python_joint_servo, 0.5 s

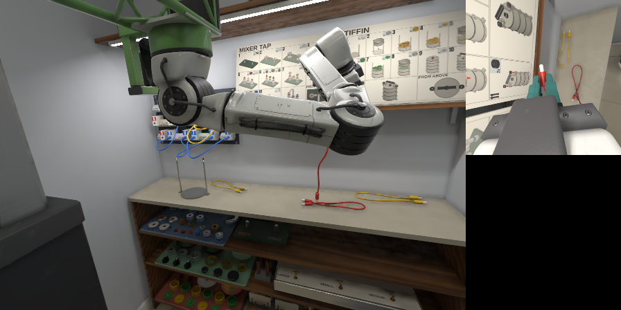R joints 89 75 -60 118 52 -97 93, 757 -432 446, 54 -41 -74, -84 -25 -48, 13. Torso joints 459. Base. Camera -137 -285 476, 90 35 -26, 34 -94 -7
arm.servo_j([1.558, 1.304, -1.051, 2.051, 0.916, -1.701, 1.619])
arm.gripper.move(0.013)
torso.move(0.459)
base.move(0.000, 0.000, 0.000)

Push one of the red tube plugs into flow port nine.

arm.servo_j([1.536, 1.358, -0.962, 2.053, 0.973, -1.728, 1.663])
arm.gripper.move(0.000)
